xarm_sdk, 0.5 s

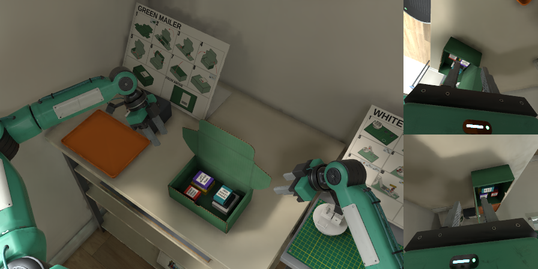R 665 -37 970, -1 62 -78, -100 0 0, 44. L 596 354 958, 3 -52 -85, 95 29 -15, 45. Base. Camera 81 -186 1896, 50 37 -78, 59 -81 0
right.set_servo_cartesian([664.8, -36.8, 970.0, 179.6, 38.7, -90.0])
right.set_gripper_position(339)
left.set_servo_cartesian([596.5, 353.9, 958.3, -170.2, 30.1, 112.0])
left.set_gripper_position(345)
base.move(0.0, 0.0, 0.0)

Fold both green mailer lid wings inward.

right.set_servo_cartesian([659.9, -15.6, 972.9, 179.6, 38.8, -90.0])
left.set_servo_cartesian([656.5, 327.9, 968.0, -179.9, 37.7, 90.9])
base.move(0.0, 0.0, 0.1)
